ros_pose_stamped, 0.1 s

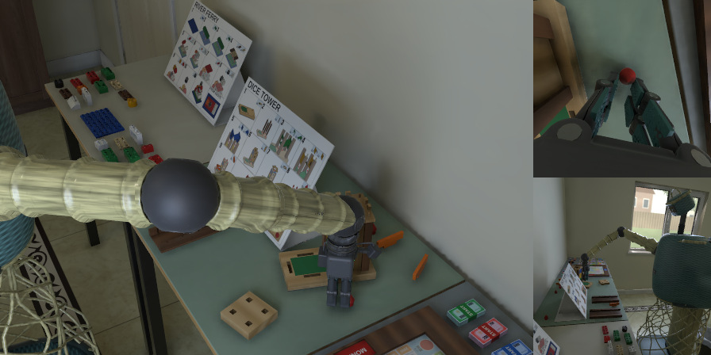R 775 -457 29, 1 0 -100, -55 -84 0, 21. Base. Camera 217 -1400 1140, 31 75 -58, 92 -39 -2
pose: {position: {x: 0.7750, y: -0.4570, z: 0.0294}, orientation: {x: -0.958, y: 0.287, z: -0.003, w: 0.001}}
gripper: {position: 0.0209}
base: {forward: 0.0000, left: 0.0000, turn_left: 0.000}

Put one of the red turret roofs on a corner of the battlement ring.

pose: {position: {x: 0.7502, y: -0.4471, z: 0.0578}, orientation: {x: -0.954, y: 0.299, z: -0.003, w: 0.001}}
gripper: {position: 0.0002}
